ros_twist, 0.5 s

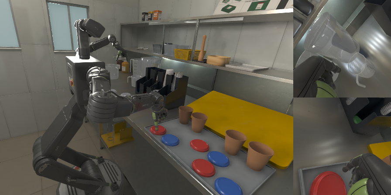R 312 -393 45, 10 -11 -99, 74 67 0, 56, tips 15 -1 125, 15 95 126, 6 44 75, -10 40 67, -21 39 60. L 486 450 297, 3 17 -99, -100 9 -1, 69, tips 15 12 123, 15 -101 125, 6 -43 74, -9 -41 66, -21 -39 59. Base. Camera -211 -995 512, 54 76 -36, 83 -56 6

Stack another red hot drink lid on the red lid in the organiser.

right_twist: {linear: {x: 0.002, y: -0.013, z: -0.019}, angular: {x: -0.02, y: 0.00, z: 0.00}}
right_gripper: {position: 0.056}
right_thumb: {thumb_x: 0.000, thumb_y: 0.000, thumb_z: 0.000}
right_index: {index_x: 0.000, index_y: 0.000, index_z: 0.000}
right_middle: {middle_x: 0.000, middle_y: 0.000, middle_z: 0.000}
right_ring: {ring_x: 0.000, ring_y: 0.000, ring_z: 0.000}
right_little: {little_x: 0.000, little_y: 0.000, little_z: 0.000}
left_twist: {linear: {x: 0.000, y: 0.000, z: 0.000}, angular: {x: 0.00, y: 0.00, z: 0.00}}
left_gripper: {position: 0.069}
left_thumb: {thumb_x: 0.000, thumb_y: 0.000, thumb_z: 0.000}
left_index: {index_x: 0.000, index_y: 0.000, index_z: 0.000}
left_middle: {middle_x: 0.000, middle_y: 0.000, middle_z: 0.000}
left_ring: {ring_x: 0.000, ring_y: 0.000, ring_z: 0.000}
left_little: {little_x: 0.000, little_y: 0.000, little_z: 0.000}
cmd_vel: {linear: {x: 0.000, y: 0.000}, angular: {z: 0.000}}
